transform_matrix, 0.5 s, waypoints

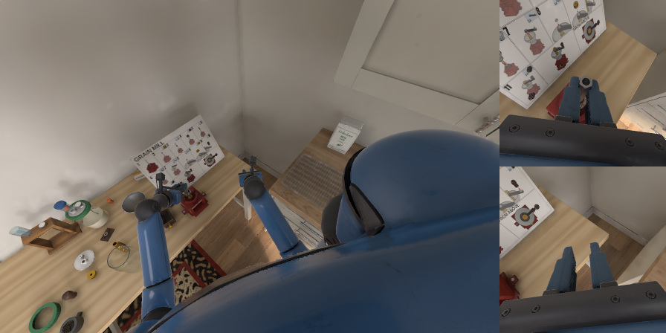R 514 -271 204, 72 -26 -64, -33 -94 0, 23. L 595 22 201, 60 -48 -64, -63 -78 0, 14. Base. Camera 110 -63 894, 51 -28 -82, -49 -87 -1
right matrix: 0.608 -0.333 0.721 0.514 -0.212 -0.943 -0.256 -0.271 0.765 0.003 -0.644 0.204; gripper: 0.023
left matrix: 0.499 -0.629 0.597 0.595 -0.407 -0.778 -0.479 0.022 0.766 -0.004 -0.643 0.201; gripper: 0.014
base: 0.000 0.000 0.000

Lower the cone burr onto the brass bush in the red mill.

right matrix: 0.608 -0.333 0.721 0.514 -0.212 -0.943 -0.257 -0.271 0.765 0.003 -0.644 0.204
left matrix: 0.499 -0.628 0.597 0.594 -0.407 -0.778 -0.479 0.023 0.765 -0.005 -0.644 0.167; gripper: 0.000
